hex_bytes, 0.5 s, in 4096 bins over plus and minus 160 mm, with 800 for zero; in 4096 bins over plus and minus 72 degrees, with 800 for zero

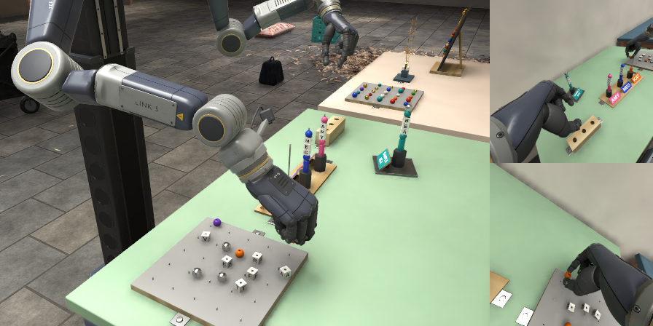R 84 439 568, 7 99 12, 87 0 -50, 4, tips 15 33 124, 16 60 126, 6 44 72, -10 41 65, -21 39 58. L 241 282 1129, -21 91 -36, -63 15 76, 18, tips 15 -23 124, 15 -71 126, 6 -43 74, -10 -40 66, -21 -39 59. Base. Camera 487, 0 47 88, 100 0 0

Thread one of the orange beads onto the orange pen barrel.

C0C6044C8800800800FA2800800800800800800800800800800800800800800800800800800800800800CFB800800800800800800800800800800800800800800800800800800
